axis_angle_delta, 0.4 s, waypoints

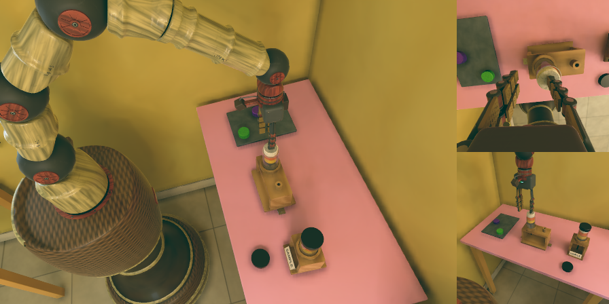R 609 -54 225, -1 -1 -100, -17 -99 1, 52. Base. Camera 369 -556 1035, 11 52 -85, 93 -34 -9

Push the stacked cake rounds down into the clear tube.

position: -0.1 0.0 -2.6; rotation: 1.00 0.07 0.03 0.3; gripper: 5.2
base: 0.0 0.0 0.0
